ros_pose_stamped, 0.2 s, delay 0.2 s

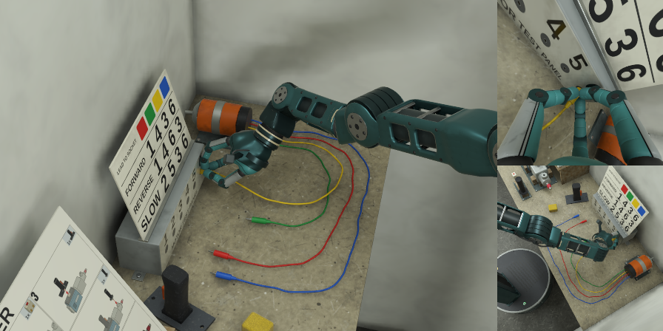R 559 -416 877, 78 -19 -60, 7 -92 38, 5, tips 0 -11 148, 6 3 148, -12 7 151. Camera 490 831 2063, -1 -73 -69, -100 0 1
pose: {position: {x: 0.5587, y: -0.4161, z: 0.8769}, orientation: {x: 0.888, y: 0.115, z: 0.416, w: 0.159}}
gripper: {position: 0.0047}
thumb: {thumb_x: 0.0000, thumb_y: -0.0110, thumb_z: 0.1478}
index: {index_x: 0.0060, index_y: 0.0035, index_z: 0.1481}
middle: {middle_x: -0.0122, middle_y: 0.0070, middle_z: 0.1506}

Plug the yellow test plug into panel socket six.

pose: {position: {x: 0.5592, y: -0.4178, z: 0.8742}, orientation: {x: 0.885, y: 0.115, z: 0.421, w: 0.164}}
gripper: {position: 0.0403}
thumb: {thumb_x: 0.0000, thumb_y: -0.0286, thumb_z: 0.1530}
index: {index_x: 0.0300, index_y: 0.0173, index_z: 0.1537}
middle: {middle_x: -0.0203, middle_y: 0.0118, middle_z: 0.1519}
